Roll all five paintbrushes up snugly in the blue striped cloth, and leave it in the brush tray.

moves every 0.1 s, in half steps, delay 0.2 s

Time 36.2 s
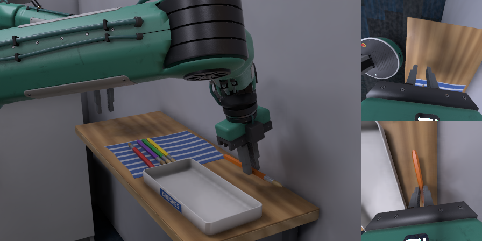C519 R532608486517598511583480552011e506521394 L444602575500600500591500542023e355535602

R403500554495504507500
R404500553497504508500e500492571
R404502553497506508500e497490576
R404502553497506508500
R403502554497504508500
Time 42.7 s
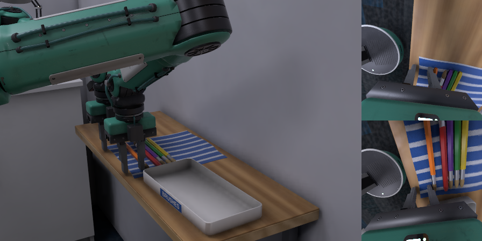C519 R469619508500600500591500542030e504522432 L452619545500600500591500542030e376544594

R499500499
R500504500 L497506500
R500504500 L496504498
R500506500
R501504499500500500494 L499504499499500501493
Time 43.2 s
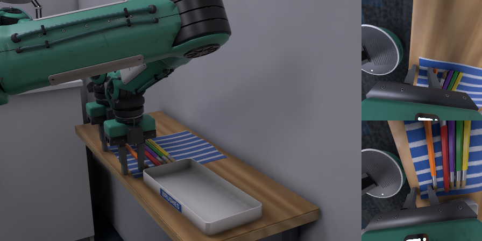C519 R469620508500600501591499542030e505523433 L452619545501600500591499542030e376544594

R503504500 L503504500
R506502500499500501494 L504504502500500503494
R507502502 L504504502
R506504500500500500494 L504504502500500500494
R504504502 L506504503
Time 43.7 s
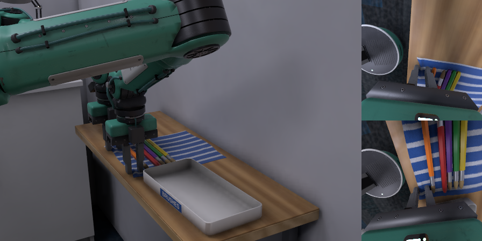C519 R470620508500600500591500542018e505523432 L453619545500600500591500542017e377544594

R507504502500500500497 L506502503500500500497
R508502503 L506502503
R507502502499500501495 L506504503499500501495
R506504500 L506504503
R504504502 L504504502
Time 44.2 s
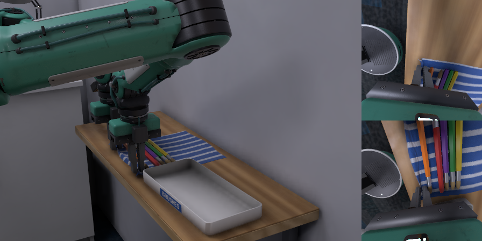C519 R472620509500600500591500542002e505523432 L455619546500600500591500542002e377544593

L503502500
hold
L500502500
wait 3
R490494495 L492494494
R481486491 L482486489501500499500
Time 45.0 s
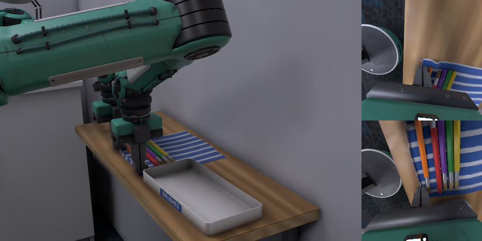C519 R473620509500600500591500542002e505523432 L456619547500600500591500542002e378544593

R468482486501500499500 L470482482
R458484481 L458484479
R456488478 L456490478
R461490481499498501500 L461490481500500503500
R482480492497498506500 L485480492498500507500
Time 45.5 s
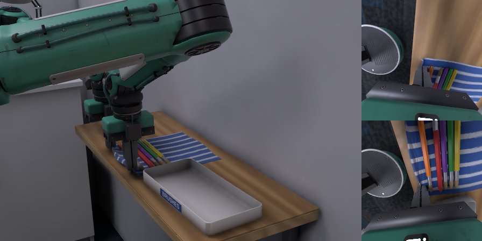C519 R466617506501600501591499542002e504521432 L449616543501600500591499542002e374543596

R506468503494500511500 L508466503494500511500
R525460509492502515500 L524460511494500514500
R531458513492500515500 L531460513494498514500e530482486
R536464516494500514500 L536464516494500514500e536484483
R539472519494500514500 L540470520494500514500e539490480
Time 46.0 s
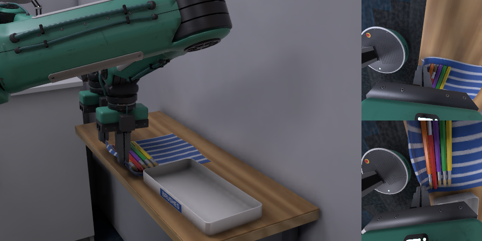C519 R466610506492600496591509542002e505519429 L449609543492600497590508542002e377539594

R543484520492500515500 L544480522494500514500e543500476
R546490520492500518500 L547488522494500514500e548506472
R545498519491500519500 L547500522494500517500e552512465
R542504519489500521500 L544506522492500518500e558516460
R535512517489500521500 L538512517491500519500e556518457
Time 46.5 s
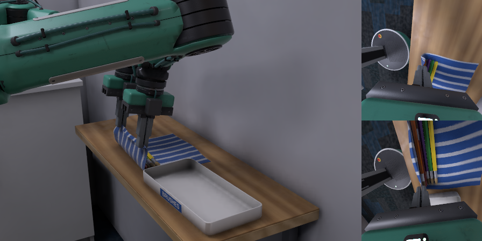C519 R477605511477597490588525541002e505524430 L461604549479597491588523541002e388539587

R531520515491500519500 L531518515491500517500
R525524512494500511500 L525524512495500510500
R518530508 L518532511
R514528506503500492500 L512528508505500493500
R508526503508500485500 L506526503508500485500
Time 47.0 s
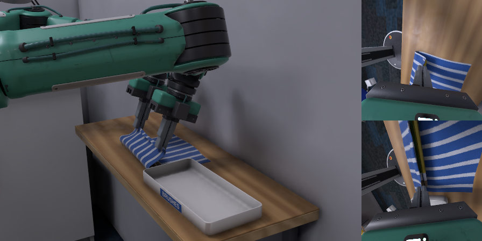C519 R486609516463591483583541538002e505531436 L470609553465592484584538539002e399544578

R503514503 L501516501
R500504500503500494512 L500504500502500496512
hold
L500498500
hold
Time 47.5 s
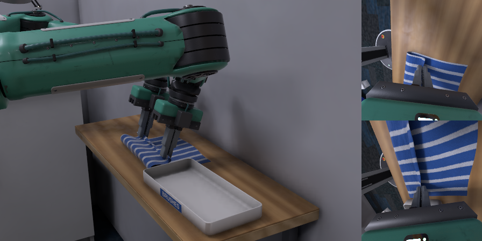C519 R488614517470594486585533540014e505532436 L472614554472595487586531540014e397545579

R499496499 L499496499500500497540
R504484496503500494500 L503482497505500490540
R514470492506500486516 L507468490509500481540
R533466483511500479500 L504468463511500476534
R552470477512500475500 L500480438512500475500e490478509
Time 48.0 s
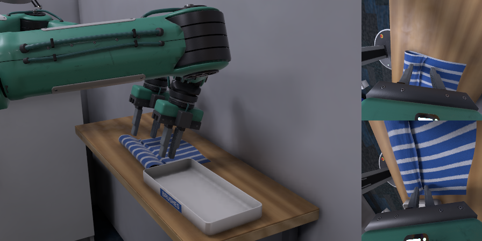C519 R489612516472595487586531540014e505529434 L473612553476597489588526541054e395543581

R568480473512500472500e505470458 L497490423514500474500e497480506
R569488474512500472500e503472462 L497500423512500475500e500488500
R557490480511500476500 L496520446506500483500e507504496
R540494485508500485500 L497542470
R523496492503500492500 L499548490
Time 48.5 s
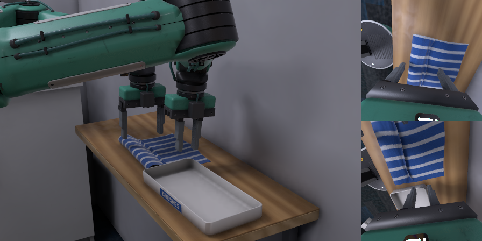C519 R504607510495600498591505542030e506521422 L473609537499600500591501542088e394538582

L499542496
L494524497
L490506495500500500478
L490498495
L490498495500500500477
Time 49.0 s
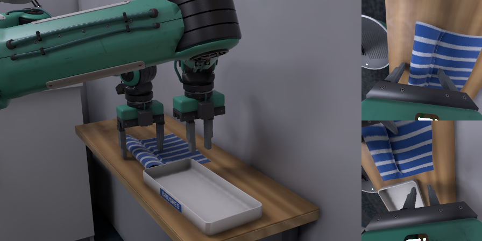C519 R509607509500600500591500542030e506521420 L473619534500600500591500542084e395543582

L489498497
L489498497
hold
R497498500
L499498499499500499489
